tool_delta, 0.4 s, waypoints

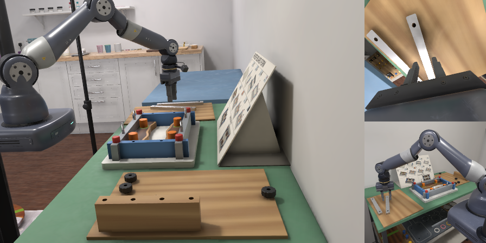R -66 318 1455, 0 100 0, -38 0 -92, 36. Base. Camera 379, -2 28 96, 100 7 0

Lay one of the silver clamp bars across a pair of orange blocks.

R498499539500500500500 B500500500
